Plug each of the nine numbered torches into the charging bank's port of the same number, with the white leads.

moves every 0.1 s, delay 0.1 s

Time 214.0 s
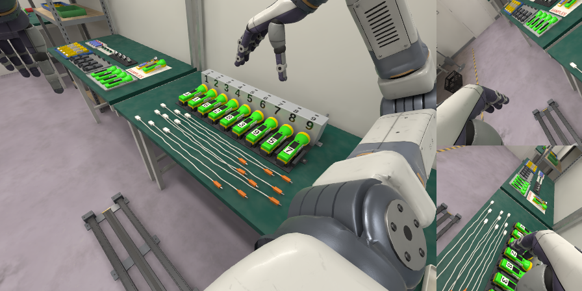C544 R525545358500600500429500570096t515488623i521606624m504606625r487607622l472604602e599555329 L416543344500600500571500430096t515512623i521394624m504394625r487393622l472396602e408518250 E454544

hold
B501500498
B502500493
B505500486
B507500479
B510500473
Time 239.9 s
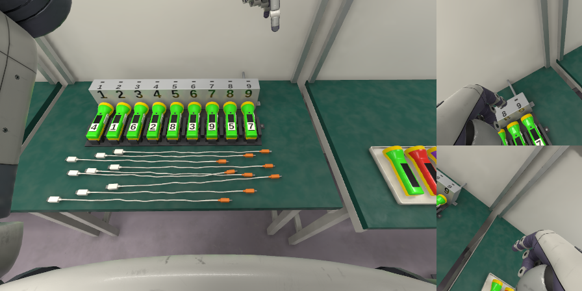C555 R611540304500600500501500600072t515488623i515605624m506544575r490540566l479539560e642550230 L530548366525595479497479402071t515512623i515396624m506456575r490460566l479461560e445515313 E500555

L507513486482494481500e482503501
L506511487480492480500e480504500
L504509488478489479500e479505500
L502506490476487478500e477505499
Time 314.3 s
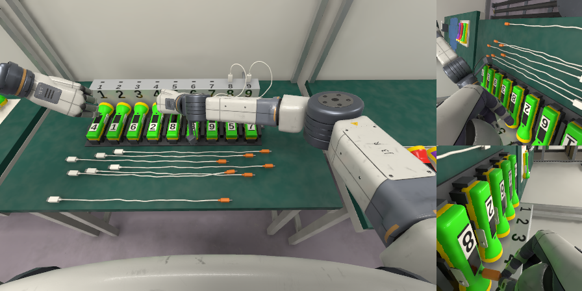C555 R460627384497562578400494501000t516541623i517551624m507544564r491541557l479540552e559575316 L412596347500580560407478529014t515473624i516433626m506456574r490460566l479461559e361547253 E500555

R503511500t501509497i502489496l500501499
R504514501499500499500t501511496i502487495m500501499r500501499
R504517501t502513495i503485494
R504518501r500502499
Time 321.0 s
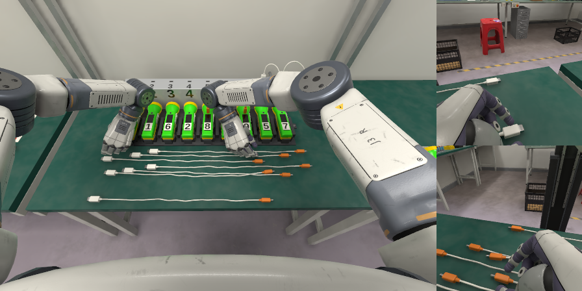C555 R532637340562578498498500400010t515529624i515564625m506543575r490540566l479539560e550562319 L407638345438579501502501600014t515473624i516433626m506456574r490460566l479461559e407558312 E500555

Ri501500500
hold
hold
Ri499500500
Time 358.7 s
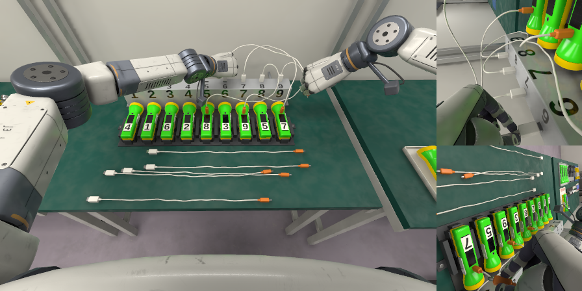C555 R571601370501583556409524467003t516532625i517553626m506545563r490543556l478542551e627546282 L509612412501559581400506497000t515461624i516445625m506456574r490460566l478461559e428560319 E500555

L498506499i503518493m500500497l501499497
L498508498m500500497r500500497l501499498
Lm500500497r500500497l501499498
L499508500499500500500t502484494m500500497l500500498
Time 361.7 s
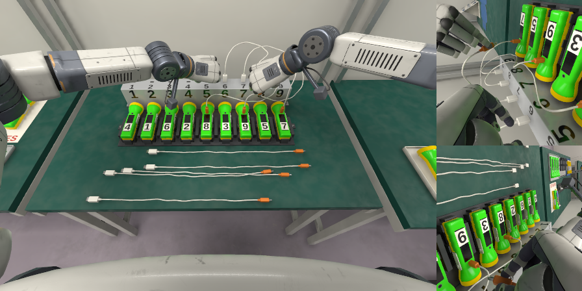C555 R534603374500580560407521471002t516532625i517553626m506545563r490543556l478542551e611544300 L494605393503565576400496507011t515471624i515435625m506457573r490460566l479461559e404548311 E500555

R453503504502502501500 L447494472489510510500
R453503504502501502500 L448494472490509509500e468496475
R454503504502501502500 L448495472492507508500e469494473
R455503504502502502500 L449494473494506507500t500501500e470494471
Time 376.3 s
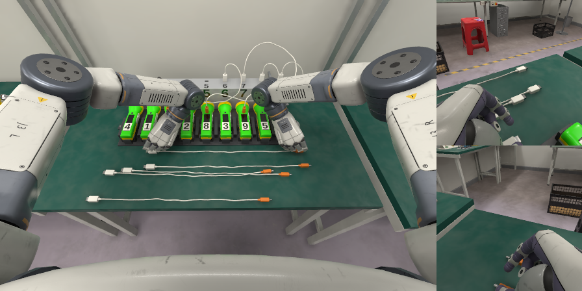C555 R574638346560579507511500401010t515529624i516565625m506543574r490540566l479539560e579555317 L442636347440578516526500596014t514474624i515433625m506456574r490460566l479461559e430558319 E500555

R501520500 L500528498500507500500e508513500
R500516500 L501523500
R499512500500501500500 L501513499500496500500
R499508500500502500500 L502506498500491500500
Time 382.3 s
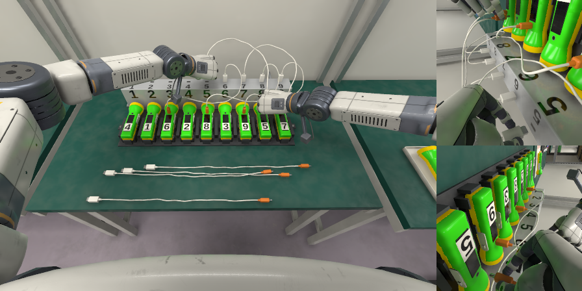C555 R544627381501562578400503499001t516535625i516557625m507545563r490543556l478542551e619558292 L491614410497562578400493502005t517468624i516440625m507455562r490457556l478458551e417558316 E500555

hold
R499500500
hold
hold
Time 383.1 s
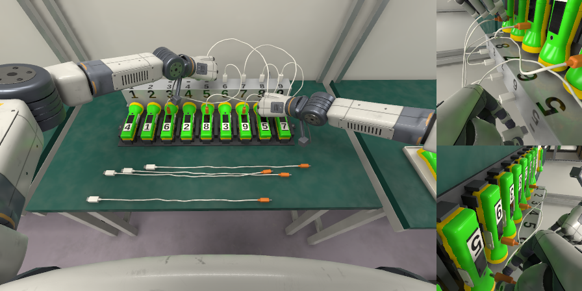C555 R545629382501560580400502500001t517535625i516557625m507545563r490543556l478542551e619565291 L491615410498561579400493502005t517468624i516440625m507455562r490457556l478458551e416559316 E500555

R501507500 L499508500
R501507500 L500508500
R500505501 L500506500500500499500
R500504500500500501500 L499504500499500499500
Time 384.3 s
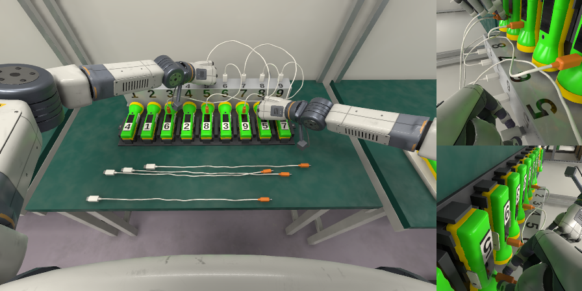C555 R545631382501558581400501500000t516536624i516557625m507545563r490543556l478542551e620568290 L491617411499558582400495502004t515467624i516440625m507455562r490457556l478458551e416559316 E500555

Rt503517494 L499503501
hold
hold
hold
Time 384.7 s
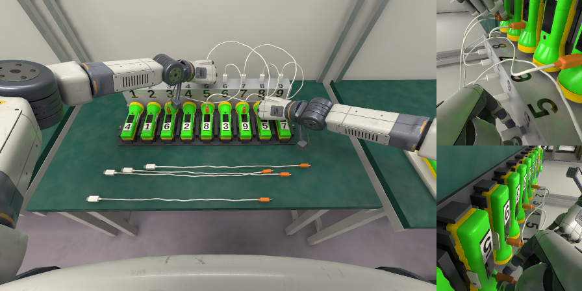C555 R545632382501558581400501500000t516536624i516557625m507545563r490543556l478542551e619568290 L491617411499559581400495503004t516467624i516440625m507455562r490457556l478458551e417558317 E500555

hold
R500504501497500500500 L499504502497498499500
R500504502494500501500 L499505503493496499500
R499505503493500501500 L499506504490495498500
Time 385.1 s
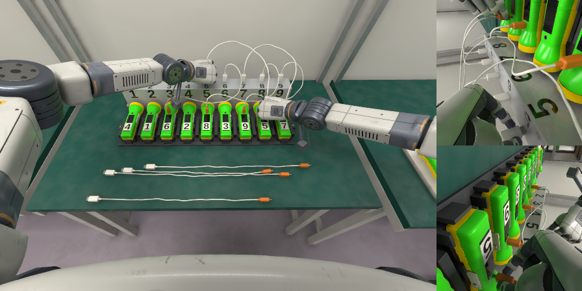C555 R545632382500560580400501500000t516536624i516557625m507545563r490543556l478542551e619568291 L491617411499561580400496501004t516467624i516440625m507455562r490457556l478458551e417558317 E500555

R502505504493500501500 L498507505490496498500
R502506503 L498508503496497499500
R503506502499501500500 L497508501502498500500
L496509499507498502500e497491500
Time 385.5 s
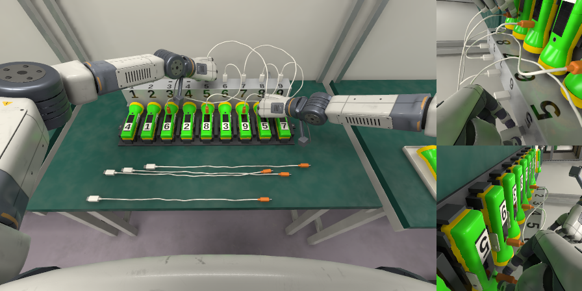C555 R545632383499564577400499499000t515536624i516557625m507545563r490543556l478542551e615556297 L491618412497567574400498497004t514467624i516440625m507455562r490457556l478458551e419559317 E500555

R503506500501501500500 L498509498507500501500e497494500
R500506500502500500500 L499510498503501501500e502491502
R498507500503499500500 L499508501497501500500e507485503
R499507500503499499500 L499506503494500500500e510489504
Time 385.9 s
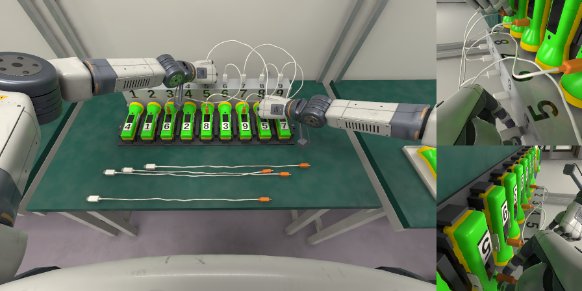C555 R545632382499562579400499500000t515536624i516557625m507545563r490543556l478542551e618562294 L491618411497561579400498497004t514466624i516440625m507455562r490457556l478458551e419555318 E500555

R501506500504500499500 L498505504494499500500t505485495e503502501
R503505500503501499500t506517494 L498505504494500500500e499516500
R504505501500501500500 L497505505491500500500e500522499
R503504503497501500500 L497505505488500500500
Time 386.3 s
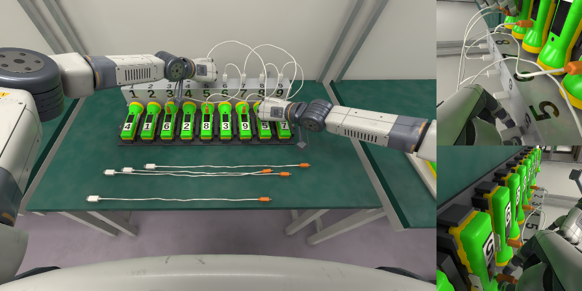C555 R545632382499558582400499500000t515536624i516557625m507545563r490543556l478542551e619569290 L491618412497566575400499497004t515466624i516440625m507455562r490457556l478458551e420554318 E500555

L498506503495499501500
L498508500506499501500
R502505502 L498508499511499502500
L499509498509500501500e502482501
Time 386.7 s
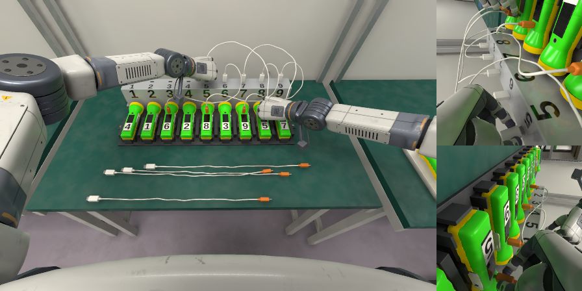C555 R545632382499559580400499500000t516536624i516557625m507545563r490543556l478542551e619567291 L491618412496567574400498496004t515466624i516440625m507455562r490457556l478458551e420556318 E500555

Re499499501 L503510496506502501500e496504499
L501509497505501500500e485531493
L497507500e488528495
L495505504500498500500t508485495e498506499
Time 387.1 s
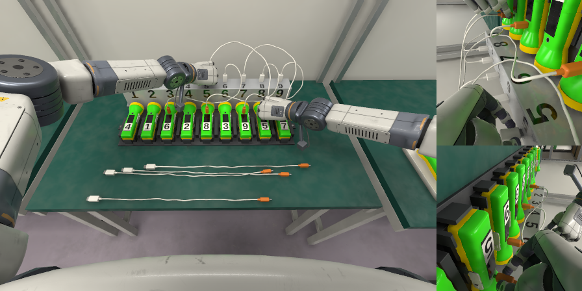C555 R545632382499559580400499500000t516536624i516557625m507545563r490543556l478542551e619567291 L491618410497559580400498497004t514466624i516440625m507455562r490457556l478458551e418556318 E500555

L497505504498499501500e504492502
hold
hold
hold
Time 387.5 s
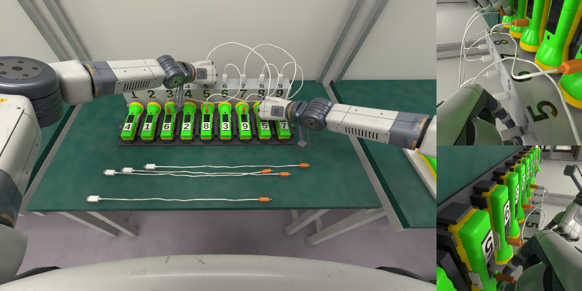C555 R545632382499559581400499500000t516536624i516557625m507545563r490543556l478542551e619567291 L491618411496560580400498497004t516467624i516440625m507455562r490457556l478458551e418557317 E500555

R501503501 L499504501
R501501501t502513496i502487495 L500501501t503489497i502513496
R501500500t501504499i501495499 L500500501t501496499i501504499
R501499500t500499500i500501500 L500499501t500501500i500499500
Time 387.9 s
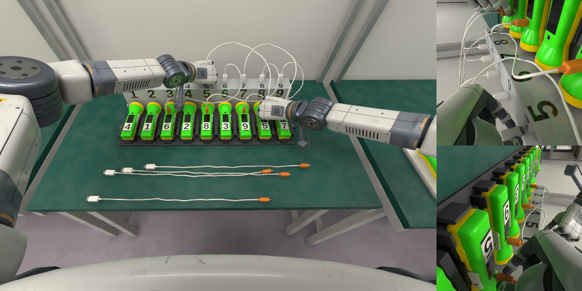C555 R545632382500560580400499500000t517536624i516557625m507545563r490543556l478542551e619567290 L491618410496560580400498497005t516467624i516440625m507455562r490457556l478458551e418557317 E500555

R500499500t500497500i500503500 L500498500t500503500i500497500
R500497501t500496500i500504500e500497501 L500497500t500504500i499496500
R499492502e500493502 L500490502
R499487504t498506500i500495500m500499512r500497510l501497509e499488504 L500485503t499496500i500505500m499501512r500502510l501502509
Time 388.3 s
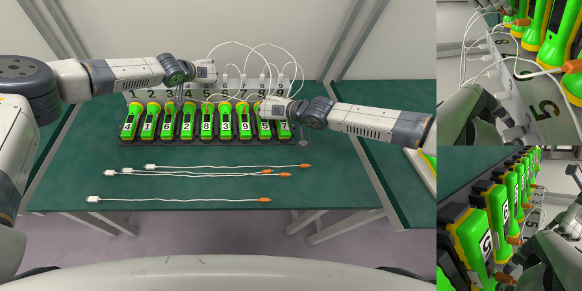C555 R546631382500560580400499500006t517532625i516561626m507545563r490543556l478542551e619566290 L491617410496561579400498496010t516470624i515436625m507455562r490457556l478458551e417556316 E500555

R499486504t498506500i500495500e499488504 L500483502i501505500
R499490503t499506500i501494500e499492503 L500488501i501506500r500502509
R500494502t500503499i500496499e500496501 L500494501t500499500i501503499
R500498501t501509497i502490497m500500498r500500499l500500499e499497502 Lt500493498i501508497m500500499r500500499l500500499
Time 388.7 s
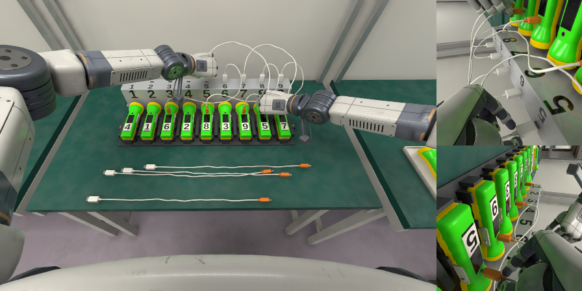C555 R545627383500560580400499500000t515537625i516556626m507544574r490540566l479539559e619563291 L491612411496561579400498496003t515467624i516441626m506456574r490460566l479461560e417552317 E500555

Rt501515494i502485494m500500497r500500497l501500497e500500500 Lt501489497i502512496m500500497r500500497l500500497
Rt499503500i500497500m499500500r500500501l500500501 Lt500497501i500502501m500500501r500499500l500501500
R500501500t500499500i500501500r500500501l500500501 Lm500500501r500500501
R500501500t501506498i501494498m499500500r500501500l500501500 L500502500t500498500i499500500l500500501
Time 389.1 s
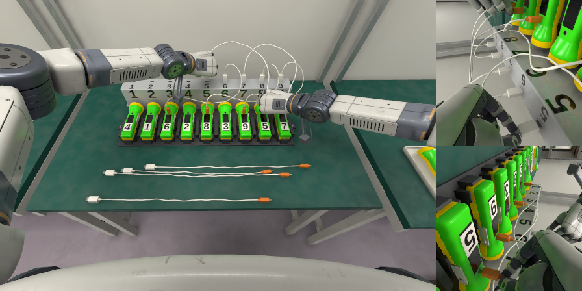C555 R545627383500560580400499500000t515540624i517552625m506544573r490540565l479539559e619562291 L491611411496560580400498496000t516463624i517446625m506456573r490460565l479461558e417552317 E500555

Rt502515494i503486494m500500497r500500497l501500497 L499504500t501492497i501507497m500500497r500500498l501499498
Rt502516494i503484494r500500497l501500497 L499505500t500491497i501508497r500500497
Rm501500497r500500497l501500498 L498506499i501507498m500500497l501499497
Rm501500497r500500497l500500498 L498508499t501491497i502509497m500500497r500500497
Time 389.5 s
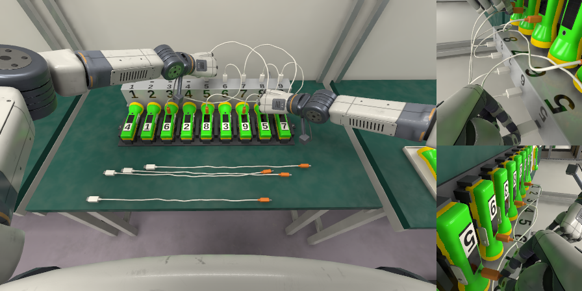C555 R545627383500560580400499500000t516542623i519551625m506544571r490540563l479539556e619562291 L491612411496560580400498496000t515461624i516446625m506456571r490460563l479460557e417552317 E500555

Rm500500497l500500498 Lt501489497i502510497m500500497r500500497l500500498
Ri499486493m500500497r500500497l500500498 L499508500t501488496i502512496m500500497l500500498
Rm500500497l500501498 Lt501486495i502514495m500500497r500500497l500500498
Rt501512496i500488495m500500497r500501497l500501498 Lt502484494i503515494m500500497l500499498
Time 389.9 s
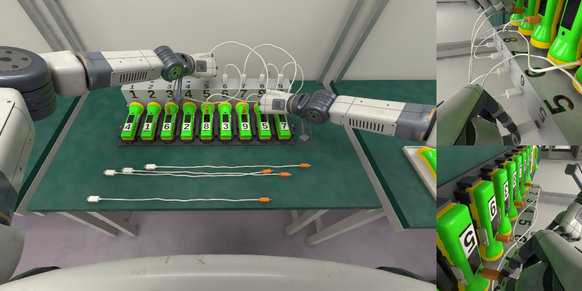C555 R545627383500560580400499500000t515542623i518551625m506544567r490540560l479540554e619563292 L491612411496560580400498497000t515461624i516447625m506456568r490460560l479460555e417553317 E500555

Rt501506498i501493497m500500497l500501498 Lt502483493i503516493m500500497r500499497l500499498
Rt501505499i501495498m500501498 Lm500500497l500499498
Ri500494498r500501499l500501499 Ll500499498
R499501503m500501499 Lm500499498r500499499
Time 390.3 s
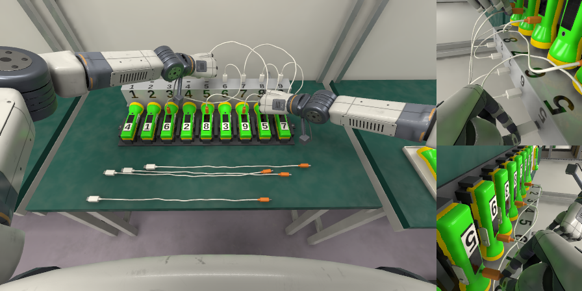C555 R545627383500560580400499500000t514542623i517552625m506544564r490541557l478541552e619563292 L491612411496560580400498497000t515461624i516447625m506456564r490459557l478459552e417553317 E500555

Rr500502499
Rt502506498i502492497 Lt502483494
Rt502507498 Lr499499499
hold
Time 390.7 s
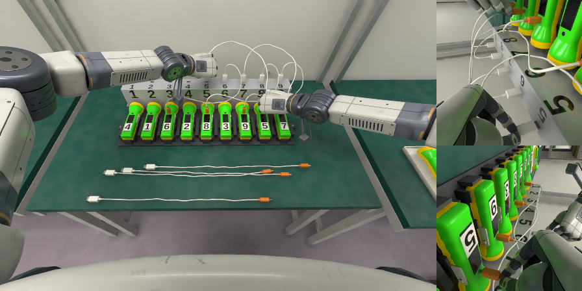C555 R545627384500560580400499500000t514542624i517552625m506545563r490543556l478542551e619562292 L491612411496560580400498497000t515461624i516447625m506455563r490458557l478458551e417553317 E500555

hold
R501506501t501505498i500493497 L498510501
R502510500 L498513500
R503514500t501506498i500492497 L497516500
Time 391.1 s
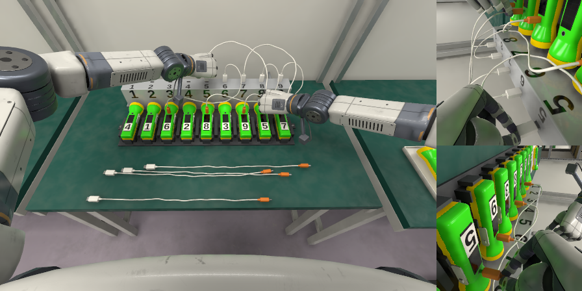C555 R545627384500560580400499500000t514542624i517552625m506545563r490543556l478542551e619563292 L491612412496560580400498497000t515461624i516447625m506455563r490458556l478458551e417553317 E500555

R505517500t502508498i502490497r499500500 L496518500
R505521501498500499500t502510497i502489496 L496518501
R505524501t503511496i502487495 L497518502
R504522502t504513495i503484494
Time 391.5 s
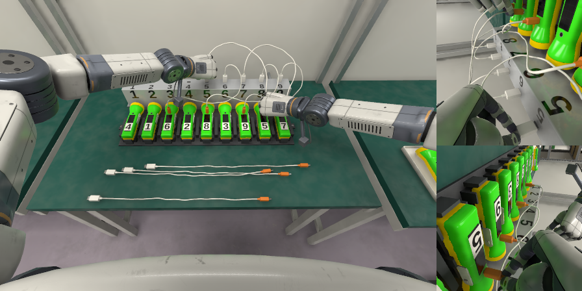C555 R546629384499559581400499500000t513543623i516552625m506545563r490543556l478542551e619563293 L490613412497559581400499497000t515461624i516447625m506455563r490458556l478458551e417554318 E500555

R504520501t504514494i503483492
Ri503483493l500500499
Ri502482492
hold
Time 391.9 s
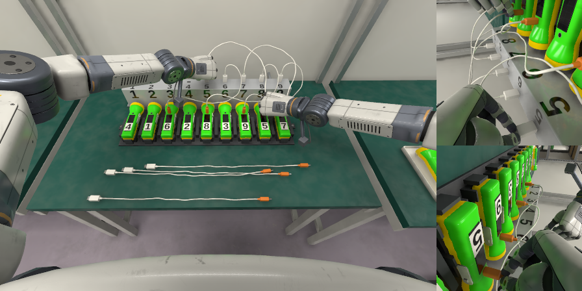C555 R546629385499558582400498500000t514544623i519552626m506545563r490543556l478542551e619563294 L491613412497559581400499497000t515461624i516446625m506455563r490458556l478458551e418554318 E500555

R505522499 L497515503
R504521500 L497516503
R505523500 L497518504
R505525499 L497520504
hold
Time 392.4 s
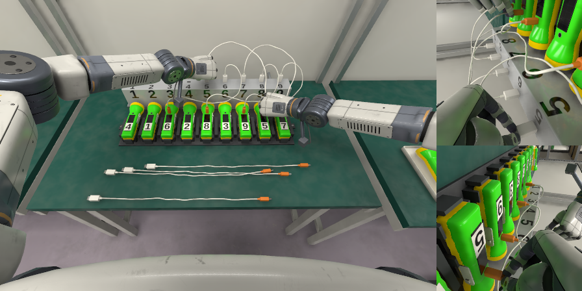C555 R546629385499558582400498500000t512543623i516552625m506545563r490543556l478541551e619563294 L491613412497559581400499497000t515461624i516446625m506455563r490458556l478458551e418554318 E500555

L496520503
R505525500
hold
hold
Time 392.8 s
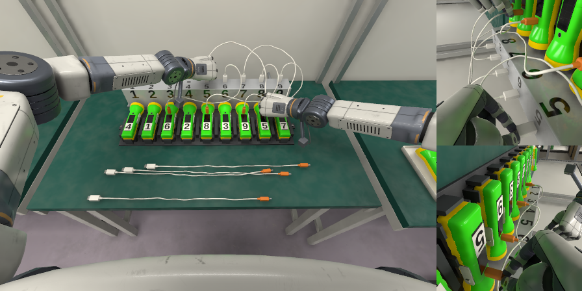C555 R546630385498557582400498500000t512544623i516552625m506545563r490543556l478541551e619564294 L491613412497558581400499497000t515460624i516446625m506455563r490458556l478458551e418555319 E500555

R503517500497500499500i503483493 L497512503498499501500r500499500
R502509501499500499500t504507497i502489495m500500502r500499502l501500501 L498506502499500501500t502490496i502511496m500500502r500500502l500501501
R501504501499500500500t503495500i500502499m500497505r501497504l501499503 L499502501t501502499i500499499m500501503r500501504l501502505
R501502500499500500500t502487501i498511500m500499507r500498506l501498507 L500500500500500500500t500509500i499491500m500501509r500501506
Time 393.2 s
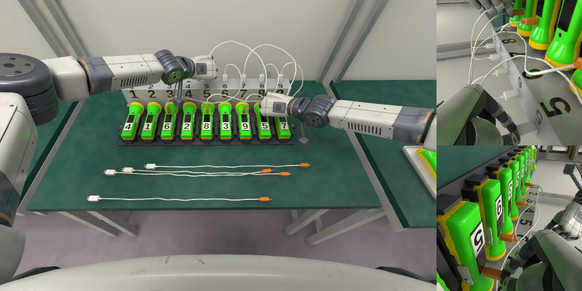C555 R546629384498557582400497499000t513543623i517552625m506545564r490542557l478541551e619564292 L491613411497558581400499497000t515461624i516446625m506455564r490457557l478459552e417555317 E500555

R500498496t502485502i498513501r500499505l500498505 L500497496t500510500i498489500m500501506r500501504l501502507
R499494490t501489501i498513500m500500504r500500503e509512486 L500494490500500500500t500510501i498488501
R501487479500499499500t500496501i498508500m500500502r500500502l500500502e515514477 L500487480t500504501i499494501m500500502r500500502
R504481471499498498500i499505499m500500502r500500502e518505475 L498483471499502502500i500498500m500500502r500500502
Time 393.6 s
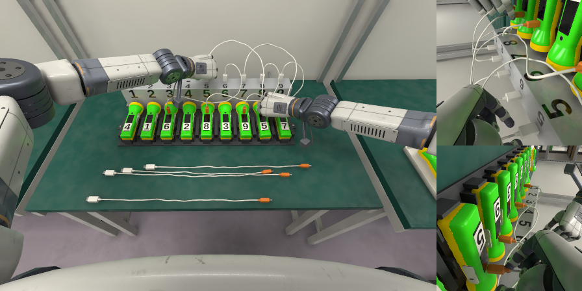C556 R546627381498558582400497499011t515529624i515566625m506543571r490540563l478539557e621565288 L491611408497559581400499497010t515471624i515435625m506456571r490459562l479461559e414556315 E500555

R506481467496495494500m500500502r500500502l501500502e517483482 L492484464495505505500i500501500m500500502r500500502
R509485468492491490500i500498500m500500502r500500502e513470490 L484490461492508508500m500500502r500500502
R511490472489489487500i501495500m500500502l501500501e509467495 L478496462489510510500
R512494475488487487500i501492499l500500501 L477501464488511512500t500501500r500501501
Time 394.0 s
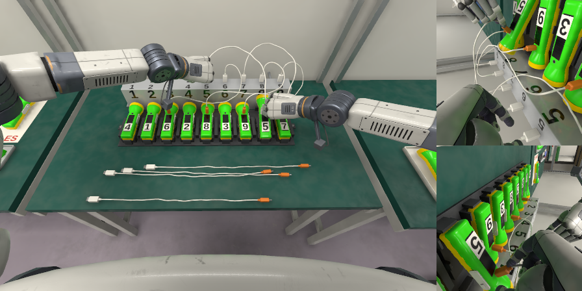C555 R549621370497563578401506492013t515529625i514571626m507543573r490540565l479539559e627562282 L487607394498564577400492505011t515471625i515435626m506456573r490459565l479461560e405550311 E500555

R511491480489487487500i501495500 L477502467487512512500m500500501r500501501
R511492480489487487500i500497500 L478503467487512512500i500499500
R511491480489488487500 L477502467487512511500
R511491481489488487500 L478502467488512511500t500501500e487493490
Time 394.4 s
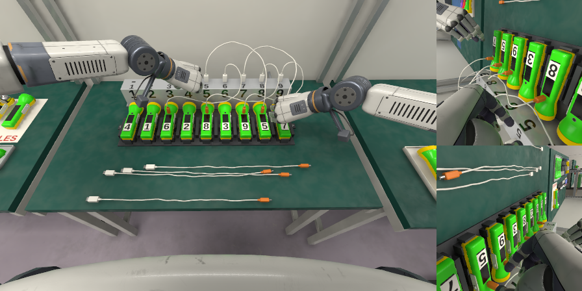C555 R553618361497574567406520473010t515529625i515565626m507543574r490540566l478539560e629555280 L478607381498575566405478522012t515472625i515435626m506456574r490460566l479461560e397543306 E500555

R511492481489488487500 L477502467488512512500e490492492
R511492481489488487500 L478503468488511512500i500499500e491491492
R511493481489489487500 L478503468487511512500e494493494
R510493482489489488500 L479503469487511512500e495494495
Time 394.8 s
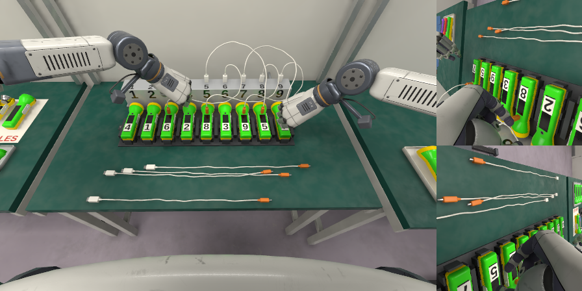C555 R557615352500583555416530455010t515529625i515565625m507543574r490540566l478539560e629551280 L469609367495584555414469540013t515473625i515434626m506456574r490460566l479461560e393541303 E500555

R509495483489489487500 L480503470487512512500e498493497
R509496484489488487500 L481504472488512512500
R508498485489488487500 L482506473488512512500
R508500486489488487500 L483506475488511511500t501501500
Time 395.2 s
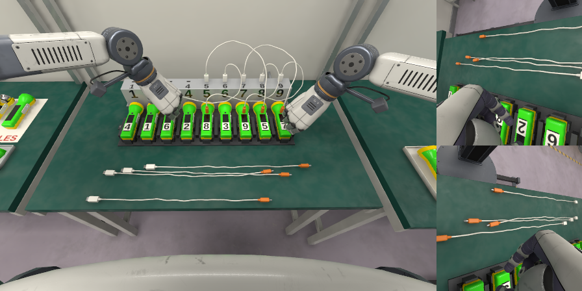C555 R561613345507590543430535438010t515529625i515565625m507543574r490540566l478539560e627547284 L461610355489590542427464558013t515473625i515433626m506456574r490460566l479461560e391538301 E500555

R506502488489489487500 L485507478488511511500
R506504488489489487500 L486508480488511512500t500501500
R505506490489488487500e484493518 L488509482487511512500
R505508491490488487500 L490510484488511512500
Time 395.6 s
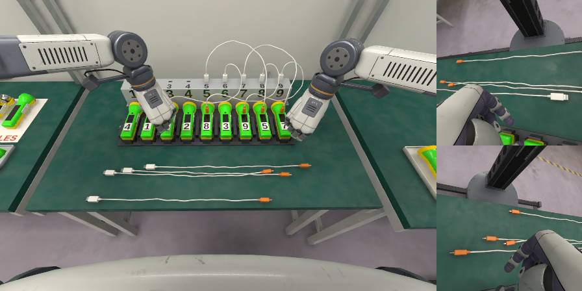C555 R564614340517593532447535423010t515529625i515565625m507543574r490540566l478539560e622545289 L455613346480593530443464574014t515474625i515433626m506456574r490460566l479461560e393537303 E500555

R503509492490488487500 L491511485488511512500
R503511492489489487500 L492512486488511512500
R503512492489488488500 L493512487488511512500e520502513
R503513493489488488500 L493513488488511511500e521502513
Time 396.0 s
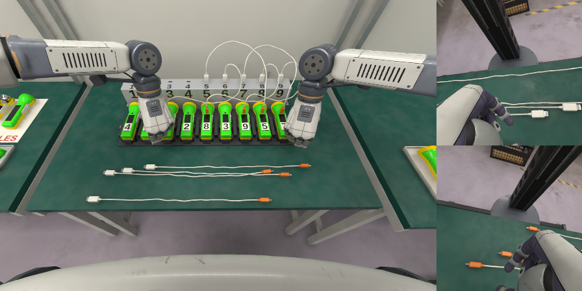C555 R566617336528593522467531411010t515529625i515565625m507543574r490540566l478539560e615544297 L451617340469593519461469587014t515474625i515433626m506456574r490460566l479461560e399538307 E500555

R503513493490488487500 L493512488488512511500
R502513493490488487500 L493512488489512512500
R502513493490488487500 L493513488489512512500
R502513493489489487500 L493514488489511512500
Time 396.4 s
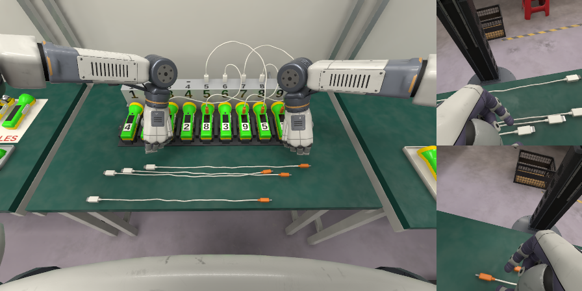C555 R567623333541590514487522403010t515529625i515565625m507543574r490540566l478539560e607546304 L447622335457589511479479596014t515474625i515433626m506456574r490460566l479461560e407540312 E500555

R502516493489489487500 L493517489488511511500
R502521494490488488500 L495521490488511511500
R501527496491489489500e472516514 L497527494490510510500
R500530498492491491500 L499530497492508509500
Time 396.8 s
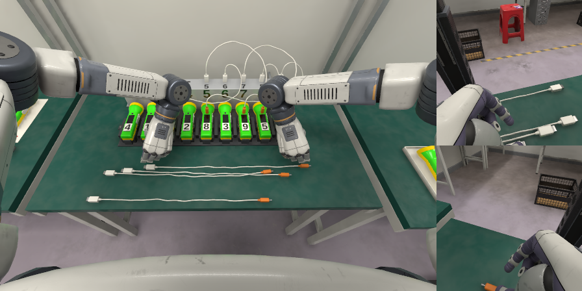C555 R569629330554584509505508400010t515529625i515565625m507543574r490540566l478539560e597550310 L444629331445583504496492600014t515474625i515433626m506456574r490460566l479461560e415546316 E500555

R499525500494494493500 L500526499494506507500e524521507
R499517500497496496500 L501517500496504504500e516514504
R500508500499498498500 L501508500e508506502
Le503502501
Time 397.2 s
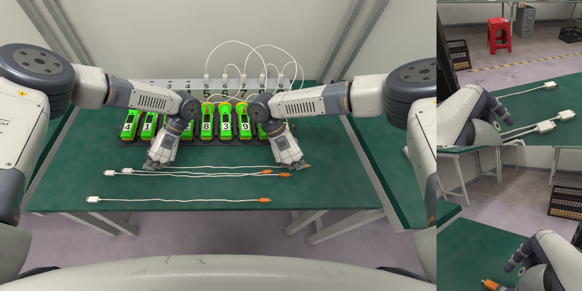C555 R569637330560580508513500401010t515529625i515565625m507543574r490540566l478539560e589556313 L444637330438579503504500600014t515474625i515433626m506456574r490460566l479461560e424553318 E500555

hold
L500500500500500500500
hold
hold
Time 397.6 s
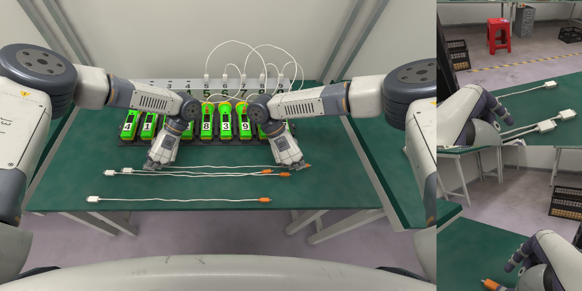C555 R569638330560580508513500401010t515529625i515565625m507543574r490540566l478539560e588557314 L444637330438579503504500600014t515474625i515433626m506456574r490460566l479461560e425554319 E500555

hold
R500499499
hold
R500500499
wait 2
B500504500
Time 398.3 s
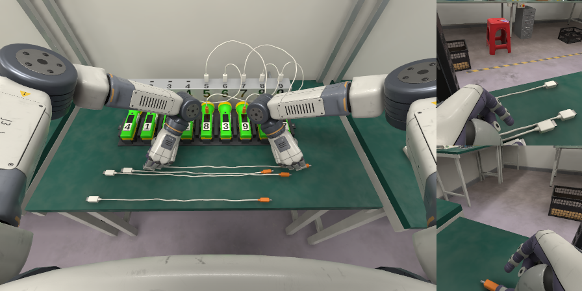C555 R569638330560580508513500401010t515529625i515565625m507543574r490540566l478539560e588557314 L444637330438579503504500600014t515474625i515433626m506456574r490460566l479461560e425553319 E500555

B500516500
B499532500
B499546500
B500553501
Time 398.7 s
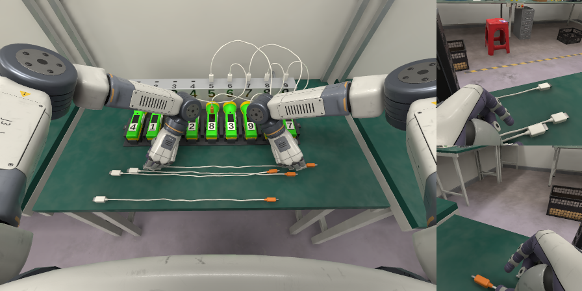C555 R568638330559580508513500401010t515529625i515565625m507543574r490540566l478539560e589557314 L443637330438578503504500600014t515474625i515433626m506456574r490460566l479461560e426553319 E500555

B500551501
B499543500
R504501500 B500529499
hold
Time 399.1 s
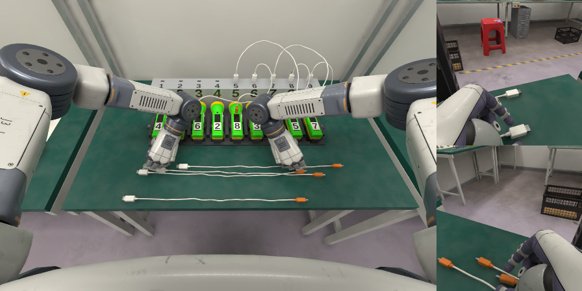C555 R569637329560579508513500401010t515529625i515565625m507543574r490540566l478539560e591557313 L445638330439579503504500600014t515474625i515433626m506456574r490460566l479461560e428553318 E500555

hold
hold
hold
L498500500
